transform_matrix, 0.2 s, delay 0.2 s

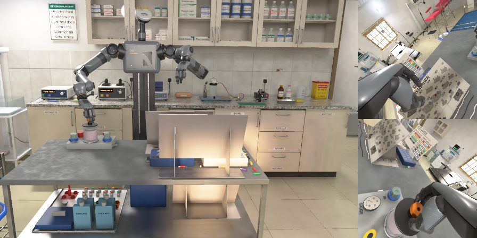R 571 -297 183, 0 -1 -100, 80 61 -1, 39, tips 17 19 123, 26 74 125, 6 75 125, -13 40 67. L 520 286 432, 1 0 -100, -95 30 -1, 12, tips 17 -27 123, 25 -66 125, 6 -44 75, -13 -40 67. Base. Camera 2462 217 656, -97 3 -24, 3 100 2
right matrix: -0.607 0.795 -0.002 0.571 0.795 0.607 -0.006 -0.297 -0.004 -0.006 -1.000 0.183; gripper: 0.039; thumb: 0.017 0.019 0.123; index: 0.026 0.074 0.125; middle: 0.006 0.075 0.125; ring: -0.013 0.040 0.067
left matrix: -0.300 -0.954 0.007 0.520 -0.954 0.300 0.003 0.286 -0.005 -0.006 -1.000 0.432; gripper: 0.012; thumb: 0.017 -0.027 0.123; index: 0.025 -0.066 0.125; middle: 0.006 -0.044 0.075; ring: -0.013 -0.040 0.067
base: 0.000 0.000 0.000

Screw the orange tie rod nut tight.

right matrix: -0.954 0.299 0.001 0.572 0.299 0.954 0.006 -0.297 0.000 0.006 -1.000 0.186; gripper: 0.033; thumb: 0.017 0.024 0.123; middle: 0.006 0.073 0.125
left matrix: -0.300 -0.954 0.007 0.520 -0.954 0.300 0.003 0.286 -0.005 -0.005 -1.000 0.432; middle: 0.006 -0.044 0.074; ring: -0.013 -0.040 0.066
